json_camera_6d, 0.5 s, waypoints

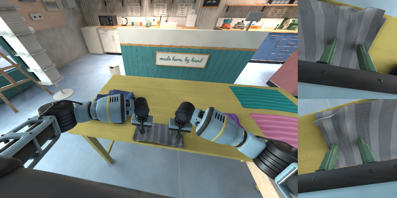R 161 209 587, 0 73 68, -99 -11 11, 44. L -35 188 609, 1 73 68, -99 -10 12, 45. Base. Head 9 43. Camera 1368, 0 -73 -68
{"right": {"position": [0.161, 0.209, 0.587], "rotation": [-0.152, 0.674, -0.723, -0.988, -0.107, 0.108], "gripper": 0.044}, "left": {"position": [-0.035, 0.188, 0.609], "rotation": [-0.156, 0.677, -0.719, -0.988, -0.102, 0.118], "gripper": 0.045}, "base": [0.000, 0.000, 0.000], "head": [0.149, 0.749]}

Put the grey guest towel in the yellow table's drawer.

{"right": {"position": [0.158, 0.234, 0.564], "rotation": [-0.154, 0.671, -0.725, -0.988, -0.107, 0.110], "gripper": 0.045}, "left": {"position": [-0.042, 0.212, 0.586], "rotation": [-0.154, 0.674, -0.723, -0.988, -0.101, 0.116], "gripper": 0.045}, "base": [0.000, 0.000, 0.000], "head": [0.149, 0.749]}
